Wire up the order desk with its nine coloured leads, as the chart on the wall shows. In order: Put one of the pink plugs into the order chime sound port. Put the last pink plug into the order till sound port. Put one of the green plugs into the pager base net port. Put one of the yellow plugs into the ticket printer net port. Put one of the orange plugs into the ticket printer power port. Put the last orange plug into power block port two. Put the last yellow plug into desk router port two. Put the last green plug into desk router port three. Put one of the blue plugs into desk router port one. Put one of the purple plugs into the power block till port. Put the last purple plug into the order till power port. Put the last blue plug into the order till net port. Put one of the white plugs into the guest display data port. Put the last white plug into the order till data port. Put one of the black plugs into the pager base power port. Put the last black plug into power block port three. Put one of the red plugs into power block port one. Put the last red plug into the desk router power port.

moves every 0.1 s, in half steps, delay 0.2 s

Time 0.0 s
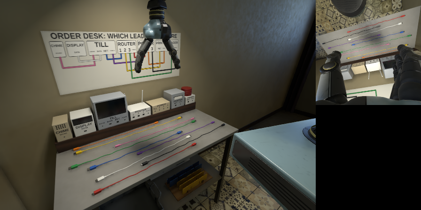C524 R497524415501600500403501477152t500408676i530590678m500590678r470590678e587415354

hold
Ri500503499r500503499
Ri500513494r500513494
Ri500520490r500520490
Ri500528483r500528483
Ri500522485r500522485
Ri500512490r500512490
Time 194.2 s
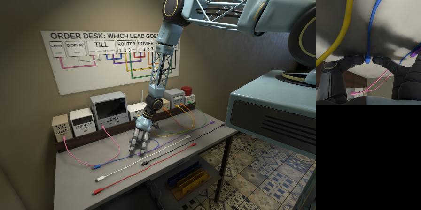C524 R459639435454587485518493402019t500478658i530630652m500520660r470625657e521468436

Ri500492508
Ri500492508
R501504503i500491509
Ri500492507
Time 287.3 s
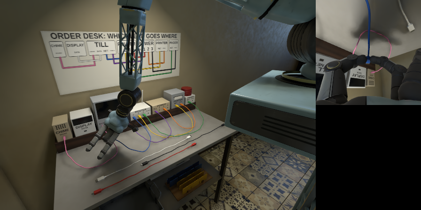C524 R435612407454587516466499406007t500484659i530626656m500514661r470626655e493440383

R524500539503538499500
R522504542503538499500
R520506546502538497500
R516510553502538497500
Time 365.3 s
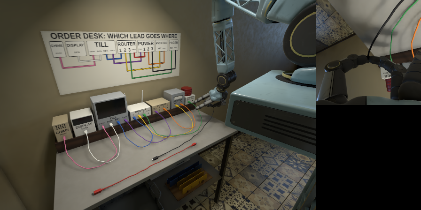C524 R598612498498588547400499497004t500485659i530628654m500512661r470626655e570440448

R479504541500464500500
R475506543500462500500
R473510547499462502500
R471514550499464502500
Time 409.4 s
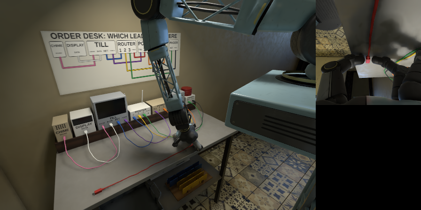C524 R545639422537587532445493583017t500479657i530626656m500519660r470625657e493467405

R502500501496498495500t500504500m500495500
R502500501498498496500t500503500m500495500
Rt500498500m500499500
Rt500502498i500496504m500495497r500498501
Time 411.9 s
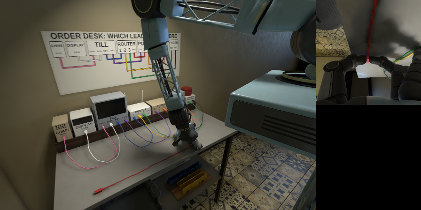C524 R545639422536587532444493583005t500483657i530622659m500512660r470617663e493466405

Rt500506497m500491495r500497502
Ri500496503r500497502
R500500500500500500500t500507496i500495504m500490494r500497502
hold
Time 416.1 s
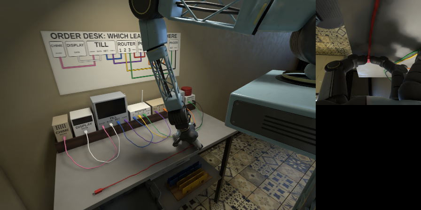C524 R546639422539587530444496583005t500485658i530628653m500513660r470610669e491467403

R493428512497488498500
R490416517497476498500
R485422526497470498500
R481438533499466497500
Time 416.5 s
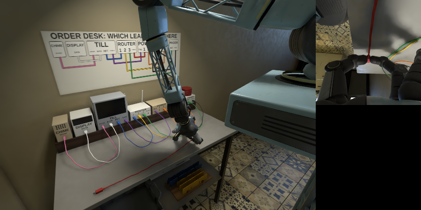C524 R545628424537587531439498579005t500485658i530627655m500513660r470610669e492458399

R478452538499462497500
R475462539498462499500
R477472540498462499500e525468512
R477480540499464497500e526476519
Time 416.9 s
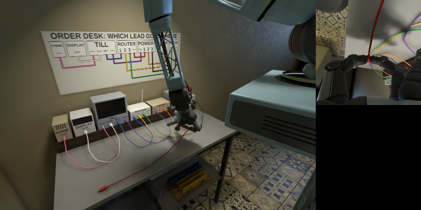C524 R541615431529588538421500561004t500485658i530627655m500513660r470610669e497443395

R474484541499464497500e527482525
R473488542498462499500e528484528
R476492542498462499500
R476496542500462500500
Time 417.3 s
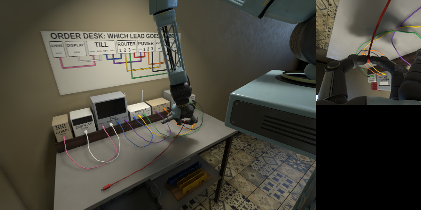C524 R535611439519588544407502537004t500485658i530627655m500513660r470610669e502437398

R476498542500464500500
R476498542498464499500
R475500543498462499500
R475502543500462500500
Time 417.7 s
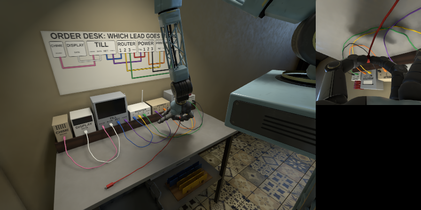C524 R530610448508588547401503511004t500486658i530627655m500513660r470610669e507436404

R477504544500462500500
R476504546498462499500
R472506549498464499500e538504542
R470510552500464500500e539508548
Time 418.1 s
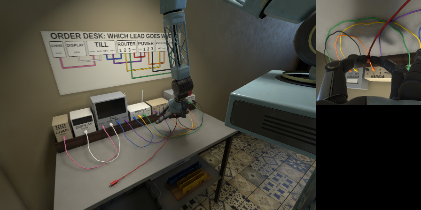C524 R524611458496588546402505482004t500486658i530627655m500513660r470610669e513436411

R467514557500462500500e542514552
R464518562500464500500e542520552
R463526564500472500500e532530548
R463530564500482500500e522536542
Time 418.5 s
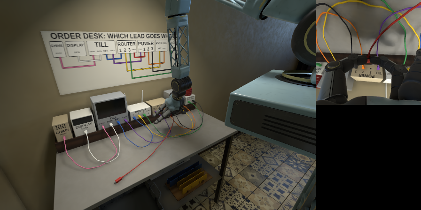C524 R517613469485589543410506456004t500486658i530627655m500513660r470610669e520437420

R469528554500490500500
R479522536
R489510519
hold
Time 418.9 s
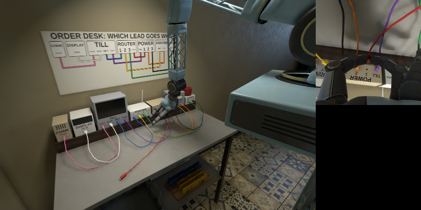C524 R510619482480589541416507446004t500486658i530627655m500513660r470610669e524444428

R500500500
hold
Rr500507495
hold
hold
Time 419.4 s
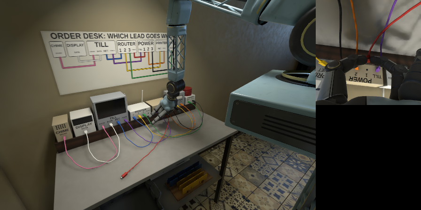C524 R509620483480589541416506446004t500486658i530627655m500513660r470610669e524446429

Rr500506495
Rr500506495
Rr500506495
Rr500506495
hold
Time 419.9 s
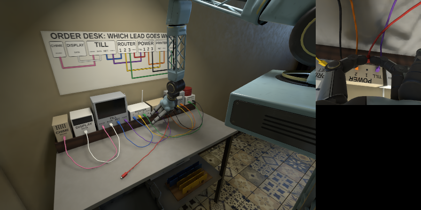C524 R509620483480589541416506446004t500486658i530627655m500513660r470617663e524446429

hold
hold
hold
R496494507502500501500
R489488515
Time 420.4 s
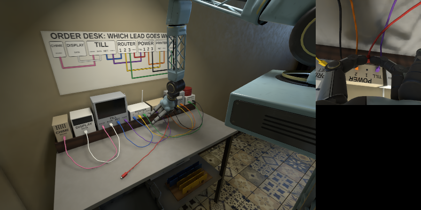C524 R509620483480589541416506446004t500486658i530627655m500513660r470623659e524446429

R484486523501500503500
R482488527501500503500
R484490528
R486494520502500501500
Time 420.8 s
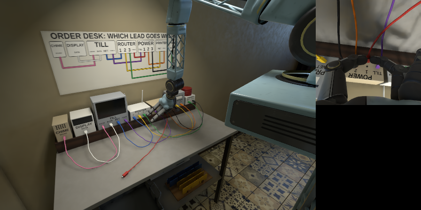C524 R507618487479588542416506446004t500486658i530627655m500513660r470623659e525445429

R490498513
R493498512
R494500510
R495500509
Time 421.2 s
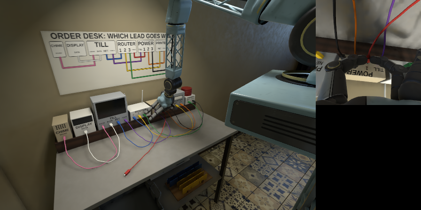C524 R504617491478588543416506445004t500486658i530627655m500513660r470623659e526445430

R495498509
R494500510
R494500510
hold
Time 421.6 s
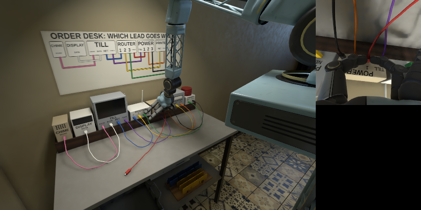C524 R504617492478588542417506445005t500486658i530627655m500513660r470623659e526446430

hold
R491498516
R488498521
R486498520
hold
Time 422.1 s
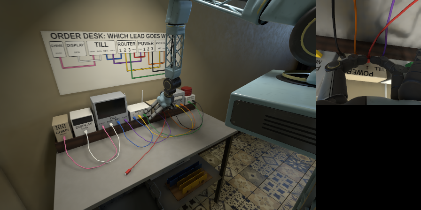C524 R503617492478588542417506445005t500486658i530627655m500514660r470623659e526446430

Rr500505495
R493498512
Rt500498500i500498502m500492496r500502498
R494498510t500494500m500505500
R496498507t500492501i500498502m500507500
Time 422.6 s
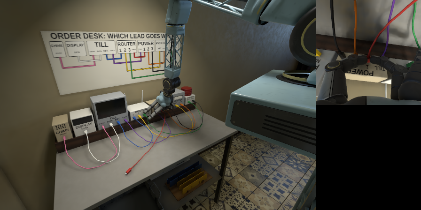C524 R503617493478588542417506445005t500486658i530626655m500514660r470625657e526446430

R501500503t500492500m500509500r500501499
R502498497t500497500m500505500
R506490490
R511480476t500501500m500499501
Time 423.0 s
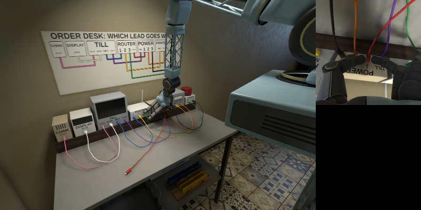C524 R502617494478588543417506444016t500479658i530624657m500519660r470625657e526446431

R523464451499500502500
R531456426499496502500t500501500i500501499m500498500e518444476
R516464412499484502500e520452481
R494482409501470503500m500499500e518470492
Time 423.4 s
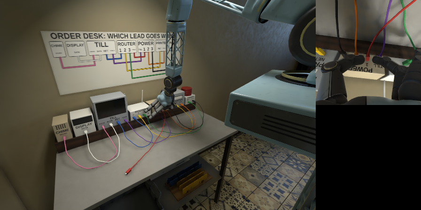C524 R505613488478588543417506445018t500478658i530624658m500520660r470624658e526441428

R479494416501464505500
R475498426501464505500
R476498433502462508500
R476500440504462509500
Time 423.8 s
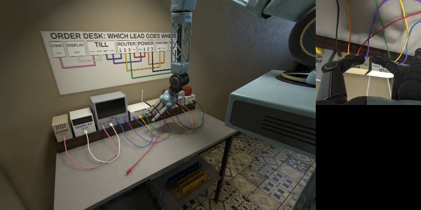C524 R505608470468587539428505431017t500479658i530625657m500519660r470624658e530434425

R477502443506464510500
R476500445506464510500
R477498448507464511500e512512519
R479496451508462509500
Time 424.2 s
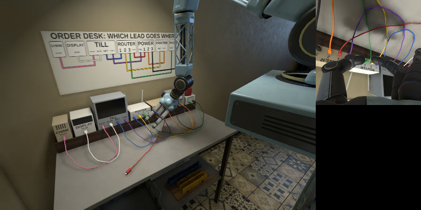C524 R500607457454583531448504414016t500479658i530625657m500519660r470624658e531434427

R481494452508462507500
R478492450506462506500
R477492452507464504500
R477494455505464503500
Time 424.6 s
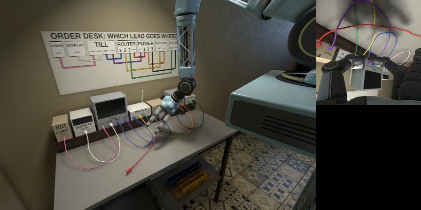C524 R494606446442579522473507404016t500479658i530625657m500519660r470624658e532436428

R477496455504462500500
R476496454504462498500
R474498453501464494500
R474502453501464491500
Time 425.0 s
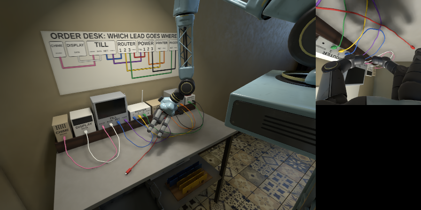C524 R489605435437577509500511401016t500479658i530625657m500519660r470624658e530436427

R473504455501464491500
R473506455499464490500e499494495
R474508453495464488500e501498498
R473510455496464486500e497500498
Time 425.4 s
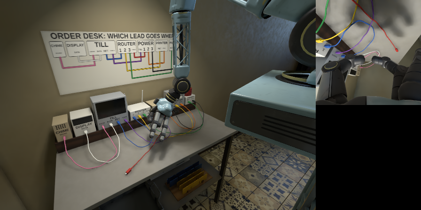C524 R484605425441580494527512404016t500479658i530625657m500519660r470624658e527434423

R472510452496464486500e488504493
R472512449494464487500e477508487
R470510448494464487500
R469510445495464488500
